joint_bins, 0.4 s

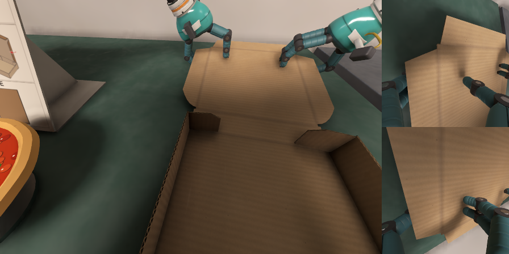R joints 68 74 -75 90 102 -37 -61, 557 -292 39, 36 40 -84, 4 89 45, 66, tips 0 -43 140, 12 40 141, -12 40 142. L joints 94 26 -96 57 -60 38 -70, 604 -67 42, 17 -53 -83, -33 -82 46, 66, tips 0 41 140, 12 -43 142, -12 -41 142. Torso joints 472. Base. Head 0 50. Camera 185 0 218, 64 0 -77, 0 -100 0

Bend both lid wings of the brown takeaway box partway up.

129 129 127 130 126 129 131 129 128 129 129 128 128 128 128 128 128 129 127 126 128 127 128 132 127 128 128 128 128 130 128 128 129 128 128 128 128 128 128 128
